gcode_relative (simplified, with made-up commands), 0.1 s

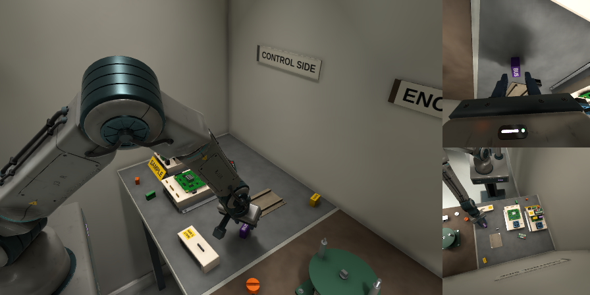R 581 -54 50, 36 22 -91, -51 86 0, 37. Camera 246 -512 670, 42 74 -53, 86 -50 -2

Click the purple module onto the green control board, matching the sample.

G91 G1 X1.1 Y0.5 Z-6.3
